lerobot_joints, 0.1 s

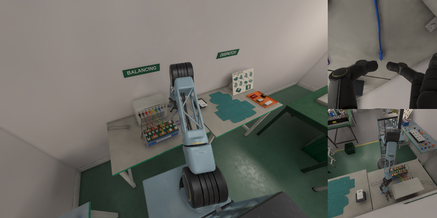R joints 10 57 -6 93 -40 12 -6, 822 -263 45, 28 -30 -91, 84 54 9, 19, tips 0 -23 158, 30 123 158, 0 20 160, -30 124 157. Torso joints 600. Camera 17 176 955, 67 -23 -71, -33 -94 0
{"j1.pos": 10.2, "j2.pos": 57.1, "j3.pos": -6.4, "j4.pos": 93.5, "j5.pos": -40.2, "j6.pos": 11.9, "j7.pos": -6.3, "grip.pos": 13, "thumb_x.pos": 0.0, "thumb_y.pos": -22.5, "thumb_z.pos": 157.6, "index_x.pos": 30.3, "index_y.pos": 123.3, "index_z.pos": 158.4, "middle_x.pos": 0.0, "middle_y.pos": 19.9, "middle_z.pos": 159.9, "ring_x.pos": -30.3, "ring_y.pos": 124.1, "ring_z.pos": 157.0, "t1.pos": 600.4}

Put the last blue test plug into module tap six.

{"j1.pos": 10.1, "j2.pos": 59.7, "j3.pos": -7.1, "j4.pos": 92.4, "j5.pos": -40.6, "j6.pos": 9.7, "j7.pos": -6.4, "grip.pos": 12, "thumb_x.pos": 0.0, "thumb_y.pos": -22.6, "thumb_z.pos": 157.6, "index_x.pos": 30.3, "index_y.pos": 125.4, "index_z.pos": 156.5, "middle_x.pos": 0.0, "middle_y.pos": 19.3, "middle_z.pos": 159.6, "ring_x.pos": -30.3, "ring_y.pos": 124.0, "ring_z.pos": 157.0, "t1.pos": 600.5}
